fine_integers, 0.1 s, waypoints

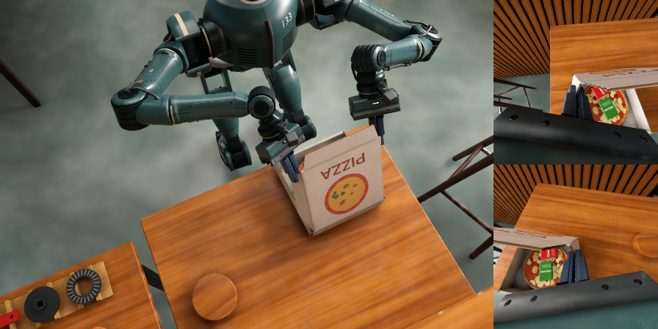R 536 -109 213, 68 13 -72, 34 -93 16, 2. L 534 123 214, 69 -7 -72, -26 -95 -16, 2. Base. Camera 841 -332 1189, -36 12 -92, 39 92 -3
53610,-10923,21309,28321,6001,11691,217,53399,12254,21446,-28255,4751,-11587,244,0,0,0

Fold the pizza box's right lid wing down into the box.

52387,-9990,20209,29302,462,12413,297,52342,11257,20522,-28844,-766,-12461,308,-66,-1,2
